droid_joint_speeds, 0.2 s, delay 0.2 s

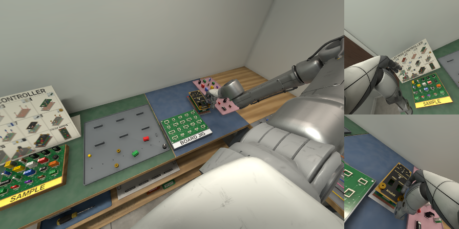R joints -25 104 -29 111 3 -21 110, 423 -617 61, 1 -1 -100, 94 -34 1, 14, tips 16 29 122, 18 72 123, 7 47 80, -11 44 71. L joints 52 73 -16 126 73 -100 54, 580 345 417, 0 0 -100, -100 0 0, 104, tips 9 10 133, 25 -112 135, 6 -113 135, -11 -113 131. Torso joints 822. Base. Head -39 48. Camera 115 -50 639, 51 -42 -75, -63 -77 0

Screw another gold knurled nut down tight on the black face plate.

[1.06, -0.30, -0.63, -0.97, -0.67, 2.02, -1.12, 0.86, 0.000, 0.000, 0.000, 0.000, 0.000, 0.000, 0.000, 0.000, 0.000, 0.000, 0.000, 0.000, 0.00, 0.00, 0.00, -0.01, -0.01, 0.01, -0.01, 0.00, 0.000, 0.000, 0.000, 0.000, 0.000, 0.000, 0.000, 0.000, 0.000, 0.000, 0.000, 0.000, 0.000, 0.000, 0.000, 0.00, 0.00, 0.00]
